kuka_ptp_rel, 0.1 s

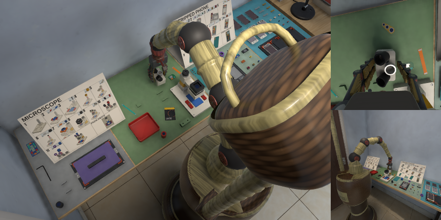R joints 21 39 30 74 0 37 -1, 641 -229 844, 0 0 -100, -33 -94 0, 70. Torso joints 280. Base. Camera 42 404 2092, 29 -35 -89, -73 -68 3

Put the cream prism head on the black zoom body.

PTP_REL {A1 0.00, A2 0.02, A3 -0.02, A4 -0.02, A5 0.02, A6 0.06, A7 -0.02}
GRIP(30.3)
